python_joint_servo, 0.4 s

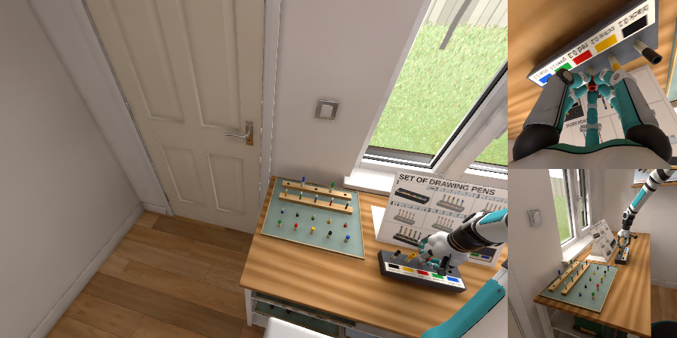R joints 34 33 108 9 32 -50, 526 -282 98, 16 0 -99, 98 15 16, 20, tips 0 -18 147, 16 -5 146, 10 15 147, -11 14 147, -17 -5 146. Torso joints 693. Base. Camera 22 208 845, 70 21 -68, 28 -96 0
arm.servo_j([0.585, 0.572, 1.884, 0.164, 0.557, -0.871])
arm.gripper.move(0.020)
arm.move_thumb(0.000, -0.018, 0.147)
arm.move_index(0.016, -0.005, 0.146)
arm.move_middle(0.010, 0.015, 0.147)
arm.move_ring(-0.011, 0.014, 0.147)
arm.move_little(-0.017, -0.005, 0.146)
torso.move(0.693)
base.move(0.000, 0.000, 0.000)

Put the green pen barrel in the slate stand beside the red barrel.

arm.servo_j([0.485, 0.470, 1.955, 0.115, 0.594, -0.728])
arm.gripper.move(0.029)
arm.move_thumb(0.000, -0.022, 0.147)
arm.move_index(0.021, -0.007, 0.146)
arm.move_middle(0.013, 0.018, 0.147)
arm.move_ring(-0.013, 0.018, 0.147)
arm.move_little(-0.021, -0.007, 0.147)
